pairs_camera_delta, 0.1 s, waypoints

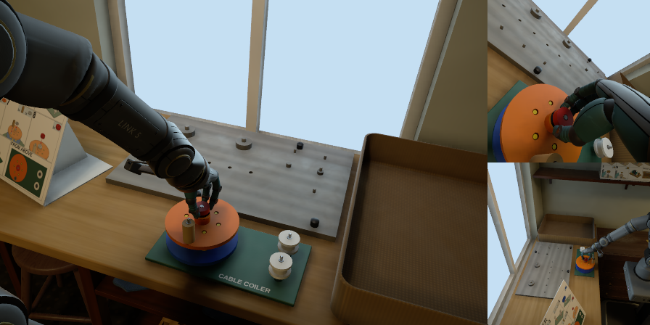R -77 84 777, -6 82 56, 50 -47 73, 21, tips 12 23 104, 20 57 105, 5 56 105. Base. Camera 613, 4 -82 -56

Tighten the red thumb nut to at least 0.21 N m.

position x=+0 y=+0 z=+0 rotation rx=-0.6 ry=+5.4 rz=+3.2 grip=-15 thumb thumb_x=+2 thumb_y=+15 thumb_z=-4 index index_x=-1 index_y=-7 index_z=-2 middle middle_x=+0 middle_y=-8 middle_z=-3 | base forward=+0 left=+0 turn_left=+0.0
